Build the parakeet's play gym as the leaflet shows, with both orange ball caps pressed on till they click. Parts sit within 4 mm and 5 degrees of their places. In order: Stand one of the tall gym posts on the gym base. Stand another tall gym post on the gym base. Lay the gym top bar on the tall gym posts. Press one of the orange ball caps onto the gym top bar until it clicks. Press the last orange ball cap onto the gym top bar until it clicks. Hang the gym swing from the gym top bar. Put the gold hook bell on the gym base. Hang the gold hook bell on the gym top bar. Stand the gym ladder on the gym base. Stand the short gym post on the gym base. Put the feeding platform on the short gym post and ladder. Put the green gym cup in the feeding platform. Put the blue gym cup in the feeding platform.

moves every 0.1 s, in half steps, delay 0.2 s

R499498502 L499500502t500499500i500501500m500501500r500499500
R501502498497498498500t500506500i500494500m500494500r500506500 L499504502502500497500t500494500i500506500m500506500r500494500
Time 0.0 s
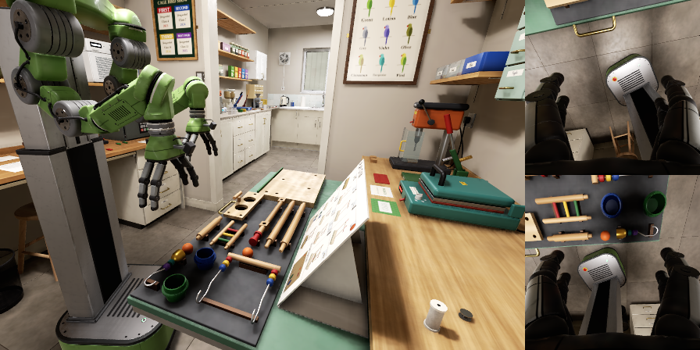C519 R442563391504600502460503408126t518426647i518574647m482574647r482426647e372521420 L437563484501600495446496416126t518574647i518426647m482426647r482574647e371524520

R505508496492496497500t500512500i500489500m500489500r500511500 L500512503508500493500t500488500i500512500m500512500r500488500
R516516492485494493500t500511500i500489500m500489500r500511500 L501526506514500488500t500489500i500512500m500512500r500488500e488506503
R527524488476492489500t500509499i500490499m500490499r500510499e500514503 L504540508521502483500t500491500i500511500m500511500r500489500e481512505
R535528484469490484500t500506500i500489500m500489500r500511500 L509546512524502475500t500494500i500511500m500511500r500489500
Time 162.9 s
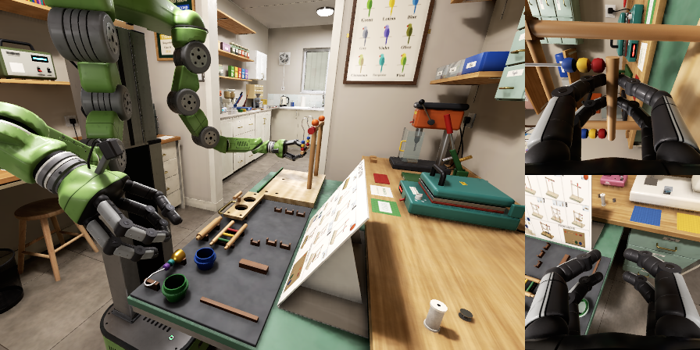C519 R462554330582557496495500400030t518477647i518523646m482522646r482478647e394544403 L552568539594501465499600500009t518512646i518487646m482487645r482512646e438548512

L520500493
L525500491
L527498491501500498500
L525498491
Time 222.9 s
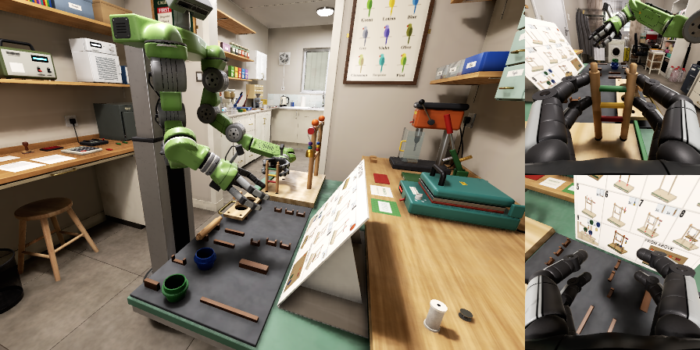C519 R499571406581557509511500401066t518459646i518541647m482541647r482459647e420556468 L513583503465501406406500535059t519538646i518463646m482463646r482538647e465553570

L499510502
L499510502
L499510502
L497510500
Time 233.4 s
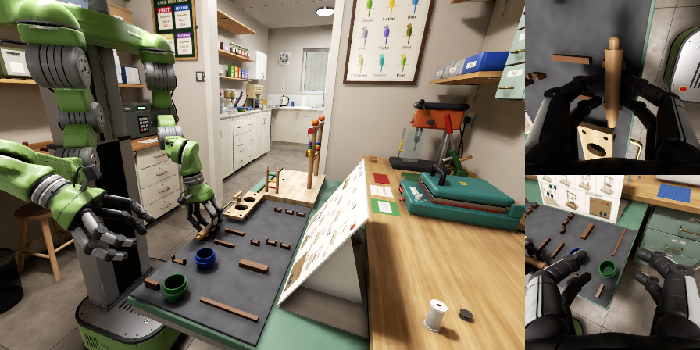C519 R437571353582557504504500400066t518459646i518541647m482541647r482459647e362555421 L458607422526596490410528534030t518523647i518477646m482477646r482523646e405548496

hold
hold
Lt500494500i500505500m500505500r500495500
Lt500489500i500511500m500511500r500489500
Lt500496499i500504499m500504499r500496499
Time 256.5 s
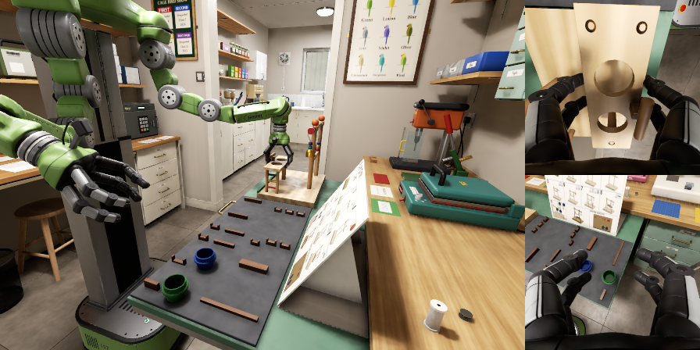C519 R437550353582557504504500400066t518459646i518541647m482541647r482459647e362533421 L520579520501600501406500535072t518546646i518457646m482457647r482546646e443521522

Lt500497500i500506500m500506500r500493500
Lt500501500i500499500m500499500r500501500
Lt500501500i500499500m500499500r500501500
Lt500502500i500498500m500498500r500501500
Lt500502500i500498500m500498500r500502500
Lt500506500i500492500m500492500r500506500
Lt500507500i500490500m500490500r500508500
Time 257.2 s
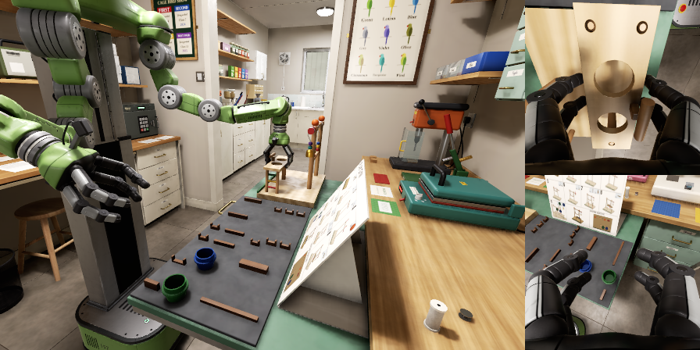C519 R437550353582557504504500400066t518459646i518541647m482541647r482459647e362533421 L520579520501600501406500535079t518549646i518454646m482454647r482549646e442521522

Lt500505500i500492500m500492500r500506500
hold
hold
hold
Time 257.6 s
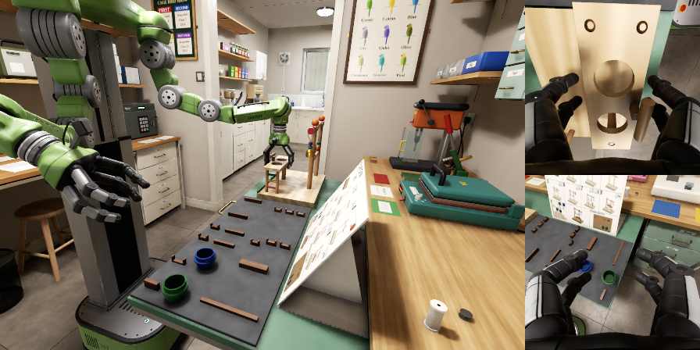C519 R437550353582557504504500400066t518459646i518541647m482541647r482459647e362533421 L520579520501600501406500535094t518555647i518445647m482445647r482555646e442521522

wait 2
R496508492500504500500 L497492500t500494500i500504500m500503500r500496500
R496522479500508500500 L497480500t500488500i500509500m500509500r500491500
R495540464500516500500 L500462500t500487500i500512500m500512500r500487500
R495554448500522500500 L502446501500498497500t500492500i500512500m500512500r500488500
R495566438499528502500 L508440503500492493500t500506500i500502500m500502500r500498500
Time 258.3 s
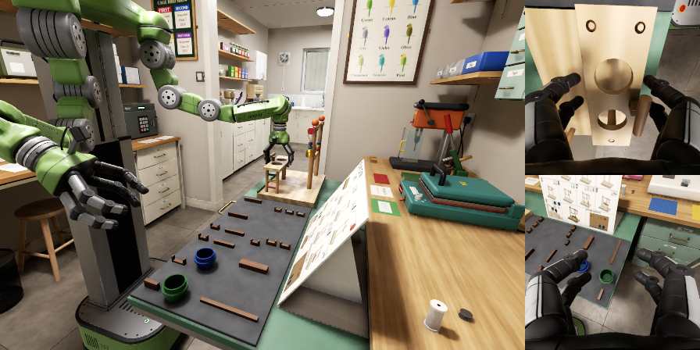C519 R437555349582557499499500400066t518459646i518541647m482541647r482459647e362534421 L520576520501600501406501535076t518545647i518453646m482453647r482547646e443519522

R492572431499532502500 L512442507501486488500t500499500i500510499m500510499r500490499
R492576431499532502500 L517452513502478484500t500490499i500520497m500519497r500480497
R492576431499532502500 L521460519500472480500t500481498i500527495m500527495r500472495
R493570434499532502500 L520470523498468476500t500489499i500515498m500515498r500483498
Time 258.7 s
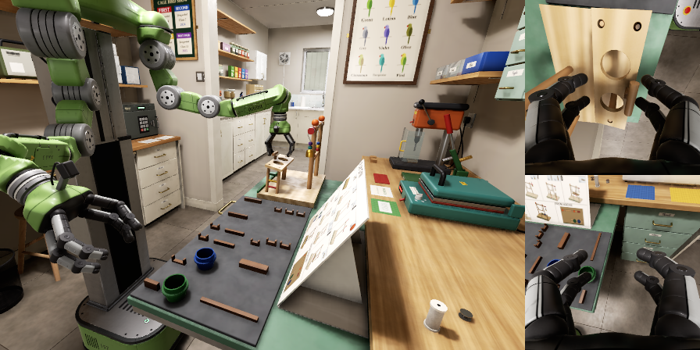C519 R436570334580558484479501402066t518459646i518541647m482541647r482459647e363538418 L523564521509600502404508526061t518542647i518465646m482465646r482537646e442516522

R493562440499528502500 L518474529498468476500t500502500i500487502m500488502r500509502
R496546456499522502500 L510476533495468476500t500507501
R496530472499516502500 L506476535493468477500t500506501
R495514486 L498480539490468477500i500494501
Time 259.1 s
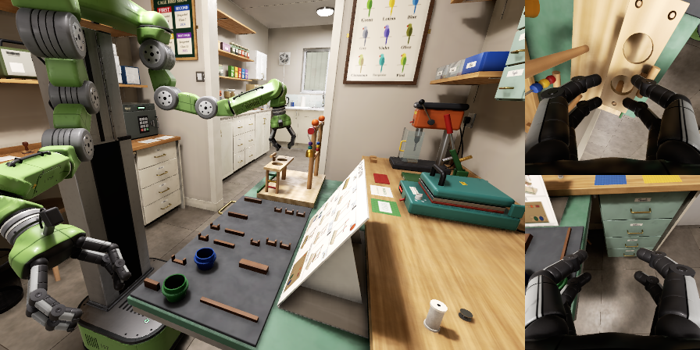C519 R435583322575559470462501408066t518459646i518541647m482541647r482459647e364540414 L527558526524597504403524503052t518536646i518468646m482468646r482532646e438519524

L494482544489470479500
L489484547487470480500
L485486549487470480500
L481490551485468481500
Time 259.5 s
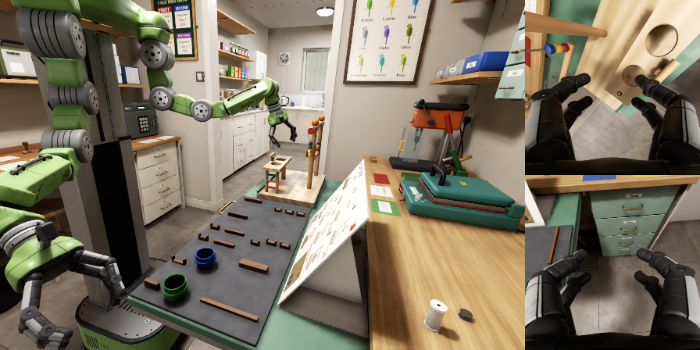C519 R434585320573559467458500409066t518459646i518541647m482541647r482459647e364540414 L527554535538592503410538479060t518538647i518462647m482462646r482538647e431522528

L478492551483468482500
L473492552483470482500
L469492554482470481500
L464496553481470483500
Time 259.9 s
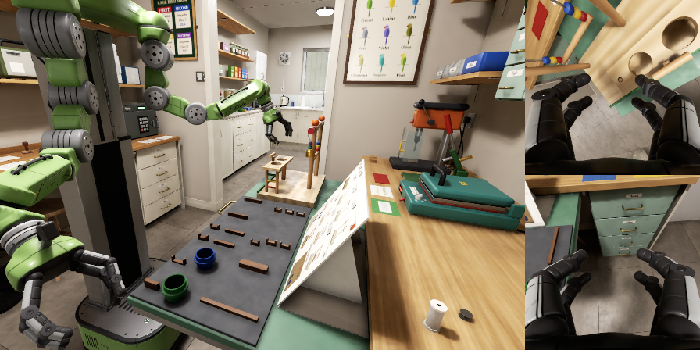C519 R435585320573559467458500409066t518459646i518541647m482541647r482459647e364540414 L523552547551586503425546453060t518538647i518462647m482462646r482538647e422526531

L464496553479470484500
L461496551478470486500
L458498551478470486500
L458498548478470486500
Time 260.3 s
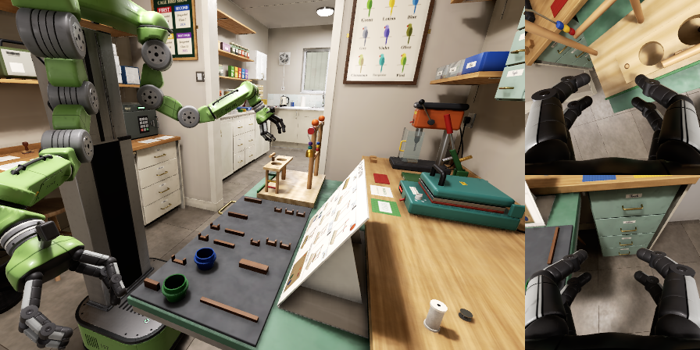C519 R435585320573559467458500409066t518459646i518541647m482541647r482459647e364540414 L516551556559581502440545434060t518538647i518462647m482462646r482538647e412530532

L456498547478470486500
L454496543478472486500
L453496542478472486500
L452496539478472486500
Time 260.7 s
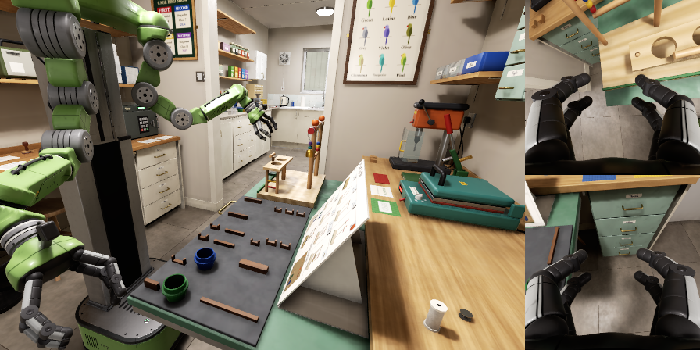C519 R435585320573559467458500409066t518459646i518541647m482541647r482459647e364540414 L508551566566575502460538416060t518538647i518462647m482462646r482538647e403532532

L452496533478470486500
L450496529477470487500
L451494525475472486500
L453492519477474485500
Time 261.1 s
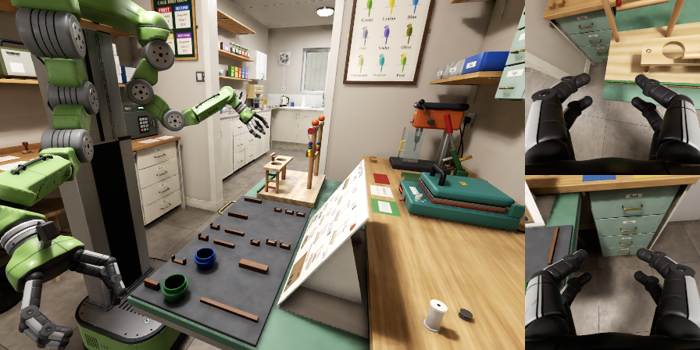C519 R435585320573559467458500409066t518459646i518541647m482541647r482459647e364540414 L498550573573569505483526405060t518538647i518462647m482462646r482538647e394533528

L452490513477474485500
L455488506477474485500
L460488502478476486500
L471490498484484488500
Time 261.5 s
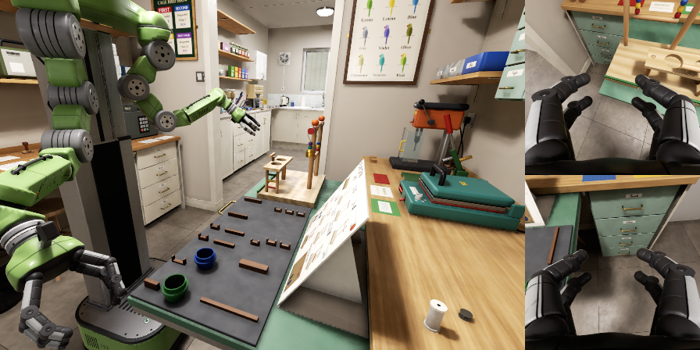C519 R435585320573559467458500409066t518459646i518541647m482541647r482459647e364540414 L489547576579561508503509400060t518538647i518462647m482462646r482538647e386533522

L481494498489490491500
L490498500495494496500
hold
L499500502500500500500
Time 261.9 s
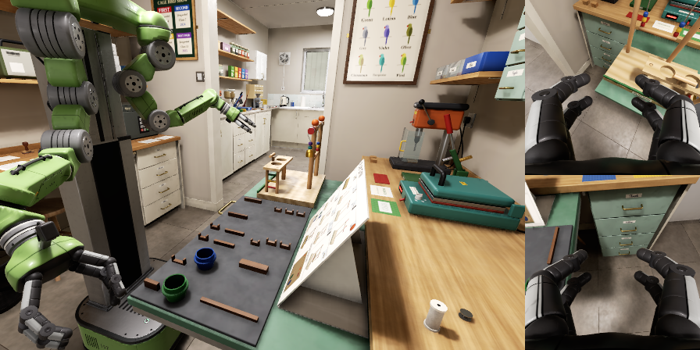C519 R434585320573559467458500409066t518459646i518541647m482541647r482459647e364540414 L485546576581557510513500401060t518538647i518462647m482462646r482538647e382533517

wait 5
L497502500
hold
hold
hold
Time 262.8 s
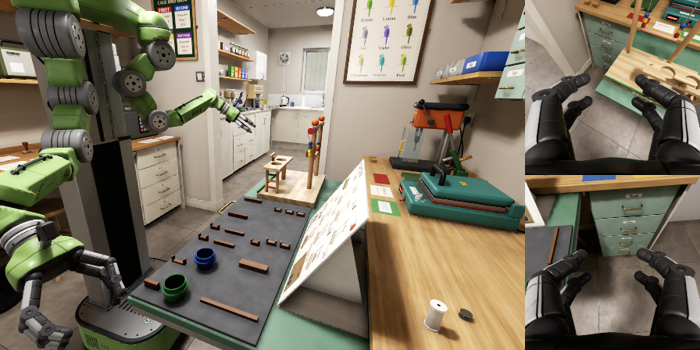C519 R435585320573559467458500409066t518459646i518541647m482541647r482459647e364540414 L484546576581557510513500401060t518538647i518462647m482462646r482538647e382533517

B501503499
B504512497
R499498502 B509525493
B514538489
B517548486
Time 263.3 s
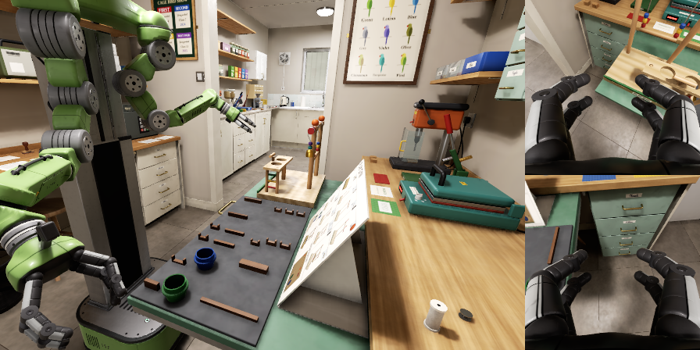C519 R435585321573559466458501409066t518459646i518541647m482541647r482459647e367540418 L486545576582557510512501401060t518538647i518462647m482462646r482538647e385533521

B520556485
B522560484
B522560483
R498502496 B521557483
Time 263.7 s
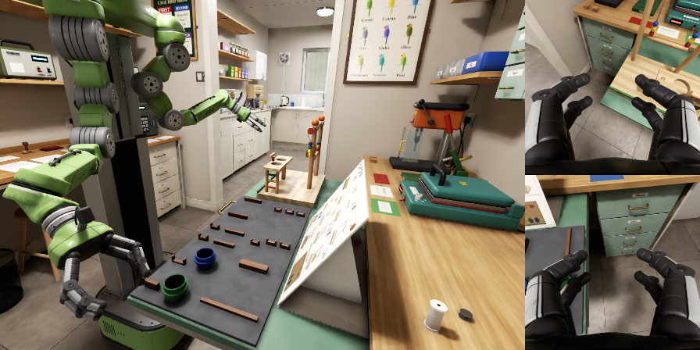C519 R442584336572559463454500411066t518459646i518541647m482541647r482459647e378540436 L504546590582557507508500400060t518538647i518462647m482462646r482538647e401533538

B519552485
B516544488
B512532491
B507519495
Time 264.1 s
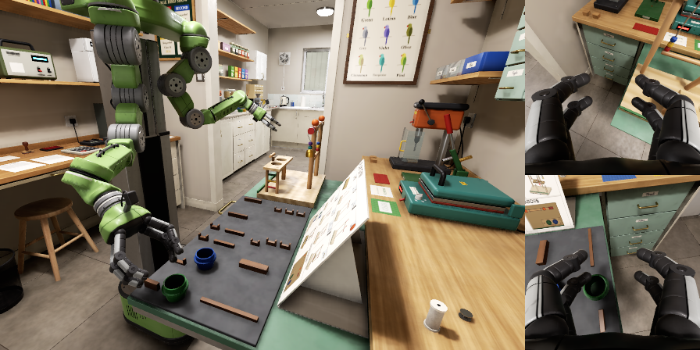C519 R452585353570559460450500413066t518459646i518541647m482541647r482459647e391540453 L526546603582557503503500400060t518538647i518462647m482462646r482538647e418533554

hold
hold
hold
L498498499
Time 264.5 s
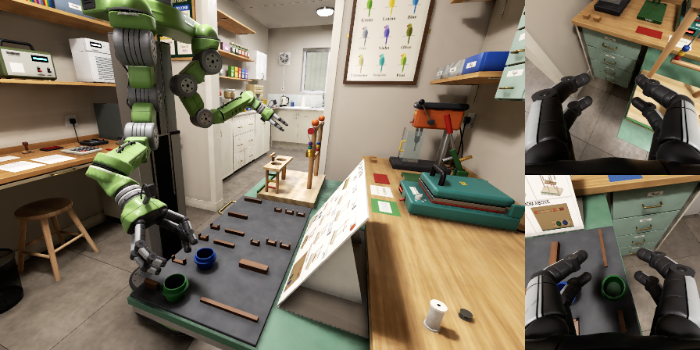C519 R454584356569559459449500414066t518459646i518541647m482541647r482459647e394540456 L530547606582557502502500400060t518538647i518462647m482462646r482538647e421533557

hold
hold
hold
hold
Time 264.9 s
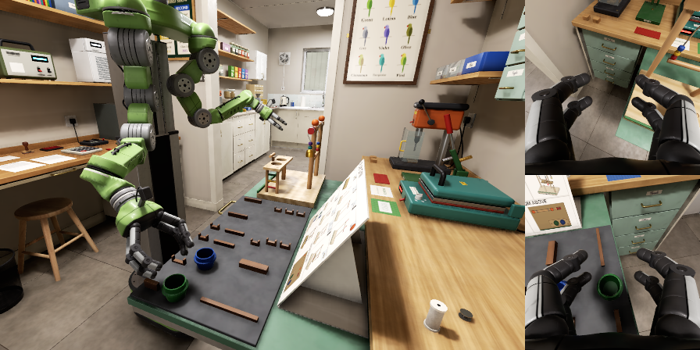C519 R453585356570559459449500414066t518459646i518541647m482541647r482459647e393540456 L530546605582557502502500400060t518538647i518462647m482462646r482538647e421533557

hold
R497508500
R498518503
R499532504
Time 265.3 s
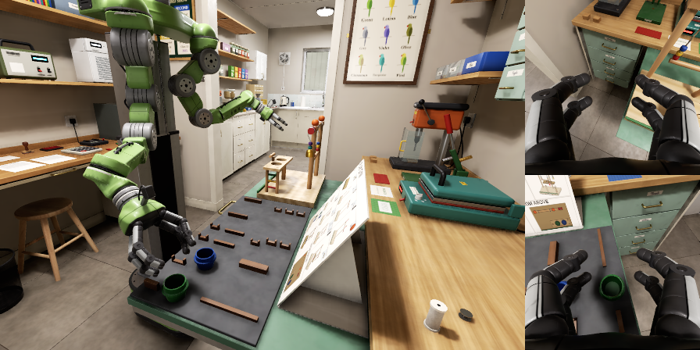C519 R453585356570559459449500414066t518459646i518541647m482541647r482459647e394540456 L530546605582557502502500400060t518538647i518462647m482462646r482538647e422533558

R499542504
R498546506
R498542506
R498536503
